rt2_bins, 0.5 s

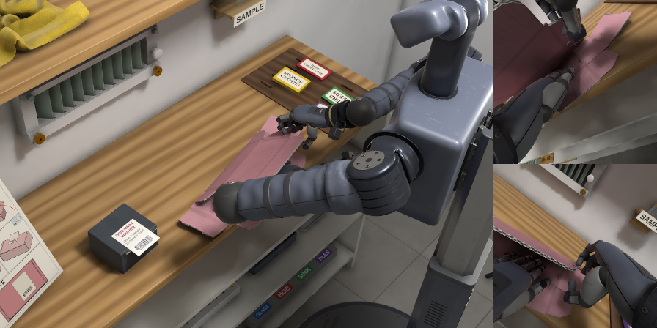R 399 -107 942, 34 13 -93, 94 -1 34, 18, tips 17 24 106, 17 69 108, 6 44 74, -10 41 66, -21 39 59. L 355 -25 833, 19 -4 -98, -97 14 -19, 27, tips 55 -104 74, 25 -141 100, 6 -151 104, -16 -142 101, -40 -123 85. Base. Camera -165 1223 2268, 33 -63 -70, -87 -50 5

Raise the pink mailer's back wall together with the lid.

0 192 127 168 128 165 128 208 128 128 128 128 129 128 128 127 128 128 128 128 128 128 128 130 128 140 128 128 125 226 128 128 128 129 126 126 127 128 128 128 128 128 128 128 128 128 128 128
